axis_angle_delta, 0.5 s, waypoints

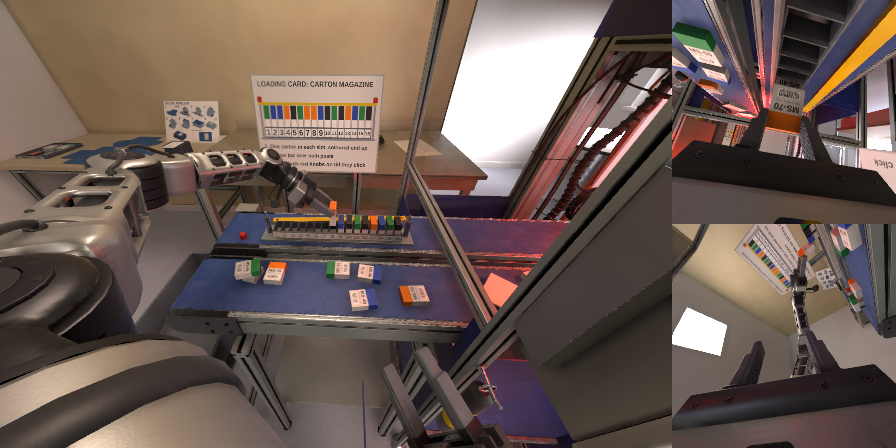R 252 43 1054, 47 84 26, -24 40 -88, 57. L 541 386 1008, 41 -65 -64, 84 54 -1, 43. Base. Head 36 38. Camera 110 51 1373, 64 46 -61, 59 -81 0

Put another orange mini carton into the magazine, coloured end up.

right position: 0.0 0.0 0.0
left position: 0.0 0.0 -4.3; rotation: 0.35 0.88 -0.34 0.2; gripper: 3.8
base: 0.0 0.0 0.0
head: -0.1 0.0
